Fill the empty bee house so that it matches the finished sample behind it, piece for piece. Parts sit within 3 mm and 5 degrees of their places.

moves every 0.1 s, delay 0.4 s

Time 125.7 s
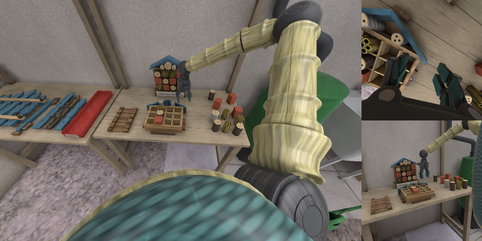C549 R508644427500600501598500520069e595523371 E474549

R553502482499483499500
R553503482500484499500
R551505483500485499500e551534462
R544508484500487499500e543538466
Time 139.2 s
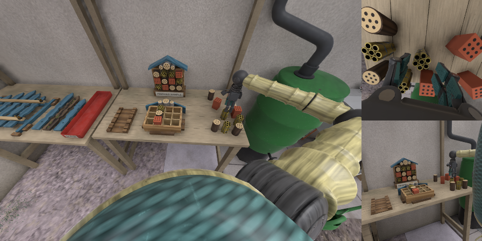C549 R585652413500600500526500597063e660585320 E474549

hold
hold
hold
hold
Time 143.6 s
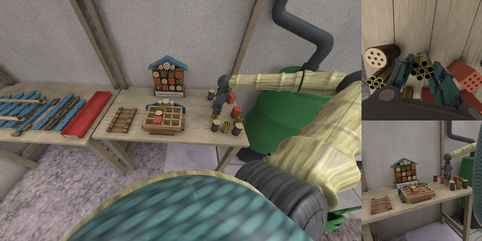C549 R562656409501600500523500597046e648557336 E474549

R447486492500498502500
R450487494500498501500e465481521
R451487495500498501500e463482521
R451487494500498502500e460482520
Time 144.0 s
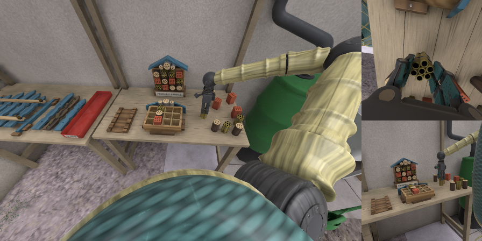C549 R537649405502600500519500598046e629537354 E474549

R448486493500498501500e460481518
R445484491500498501500e456484518
R444484490500497500500e456485516
R446485491e456486514
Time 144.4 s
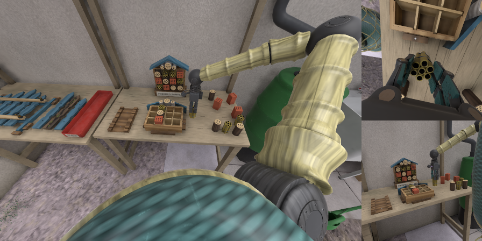C549 R516643403501600500516500599046e613527363 E474549

R449486492500498501500e456488512
R448485493500497501500e456489511
R447486492e455490510
R446486491500498501500e455491508
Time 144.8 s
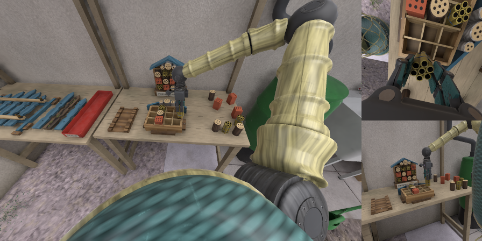C549 R494637399502600500513500599046e594520371 E474549

R446487491500497501500e454492506
R447490491e453495506
R449497492500498500500e453500506
R452506493500498500500e455504506
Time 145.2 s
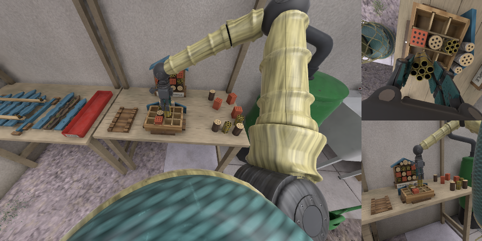C549 R471631396501600500509500600046e574516375 E474549

R469520495e468510507
R488528498
R500526500
R502517500500500501500
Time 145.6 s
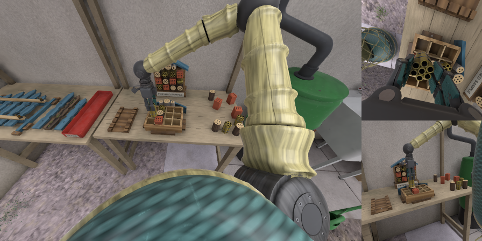C549 R449630392502600500506500600046e553515377 E474549

R500508500
hold
hold
hold
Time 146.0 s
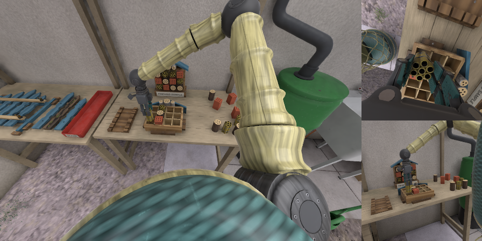C549 R446640391501600500506500600046e547519379 E474549

hold
hold
hold
hold
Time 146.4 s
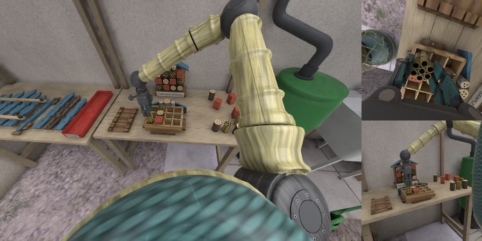C549 R446641392501600500505500600046e547520380 E474549

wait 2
R501502500
R501506500
R501511500501500501500
R500514500e498508503
R500515499500500500500e497510504
